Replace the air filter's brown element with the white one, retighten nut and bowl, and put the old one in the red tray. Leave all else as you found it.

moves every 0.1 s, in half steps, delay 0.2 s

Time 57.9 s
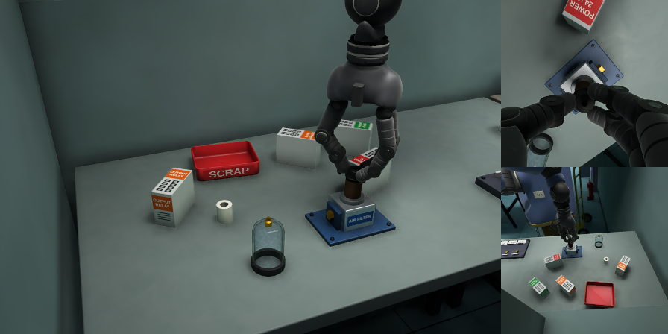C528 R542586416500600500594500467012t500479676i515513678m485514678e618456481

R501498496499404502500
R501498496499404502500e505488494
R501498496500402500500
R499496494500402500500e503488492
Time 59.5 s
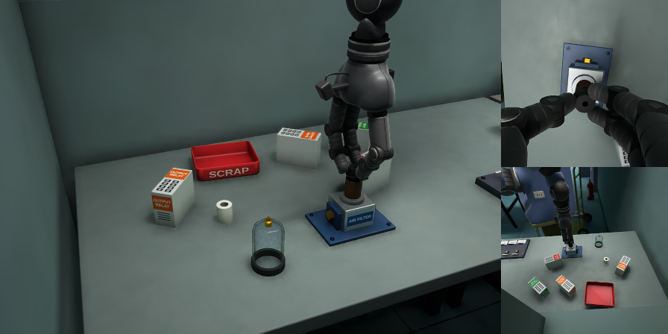C528 R542585416500600500460500592012t500479675i515514678m485515678e620445473

R498478499500526500500t500509497
R493474502500532500500i500492497m500491496
R487474508500534500500
R479478514501534498500i500491497m500490496e503496500
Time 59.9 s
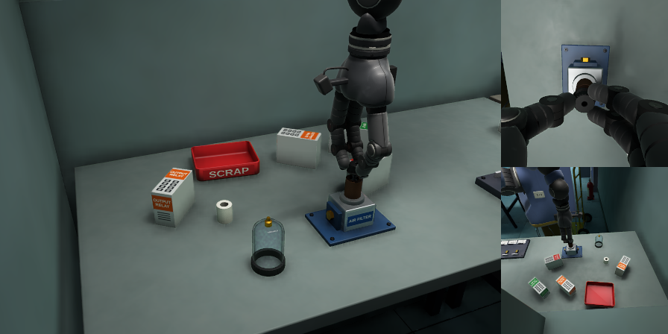C528 R542583416500600500471500596013t500478676i515513678m485514678e621445473

R470482523501536498500i500492497m500491496e498498499
R465486526500536500500
R463490529500534500500t500510496i500491496m500490496
R461492531502534501500t500509497i500492496m500491496
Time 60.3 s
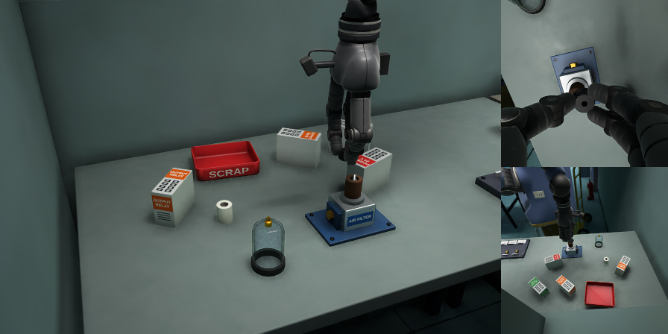C528 R538578420500600500496500600013t500478676i515513678m485514678e622444473

R459496531503536500500
R459496531503536500500m500490496
R459498531502534501500t500511496i500490496m500489496e482514504
R460500533502534501500t500513495i500489495m500488495e484514505
